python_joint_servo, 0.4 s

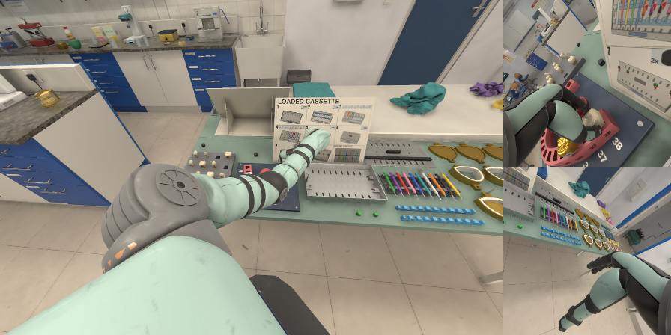R joints 36 -13 18 131 59 -164 56, 439 -225 1041, 0 0 -100, 100 0 0, 81, tips 13 -10 103, 18 89 104, 3 90 105. L joints 49 11 25 47 10 -134 158, 514 417 837, 0 0 -100, 60 -80 0, 12, tips 13 -22 104, 13 -57 105, 5 -37 53. Torso joints 301. Base. Head 52 45. Camera 80 65 1429, 39 55 -74, 78 -62 -6
right.servo_j([0.623, -0.226, 0.320, 2.285, 1.024, -2.870, 0.981])
right.gripper.move(0.081)
right.move_thumb(0.013, -0.010, 0.103)
right.move_index(0.018, 0.089, 0.104)
right.move_middle(0.003, 0.090, 0.105)
left.servo_j([0.861, 0.194, 0.445, 0.816, 0.172, -2.344, 2.766])
left.gripper.move(0.012)
left.move_thumb(0.013, -0.022, 0.104)
left.move_index(0.013, -0.057, 0.105)
left.move_middle(0.005, -0.037, 0.053)
torso.move(0.301)
base.move(0.000, 0.000, 0.000)
head.move(0.899, 0.784)

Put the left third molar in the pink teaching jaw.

right.servo_j([0.623, -0.225, 0.320, 2.284, 1.024, -2.869, 0.982])
left.servo_j([0.863, 0.200, 0.434, 0.788, 0.170, -2.314, 2.764])
left.gripper.move(0.000)
left.move_thumb(0.015, -0.035, 0.101)
left.move_index(0.015, -0.043, 0.102)
left.move_middle(0.005, -0.038, 0.052)
head.move(0.898, 0.784)
